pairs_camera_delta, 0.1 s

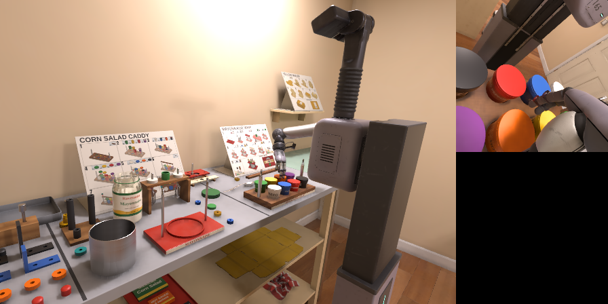R 259 106 1271, -6 97 23, -5 23 -97, 75, tips 12 -4 105, 20 83 105, 5 83 105, -8 34 55. Base. Camera 1317, 6 -97 -23

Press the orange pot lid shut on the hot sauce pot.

position x=+1 y=-8 z=-2 rotation rx=-0.1 ry=+0.0 rz=+0.0 grip=-1 thumb thumb_x=+0 thumb_y=+0 thumb_z=+0 index index_x=+0 index_y=+0 index_z=+0 middle middle_x=+0 middle_y=+0 middle_z=+0 ring ring_x=+0 ring_y=+0 ring_z=+0 | base forward=+0 left=+0 turn_left=+0.0
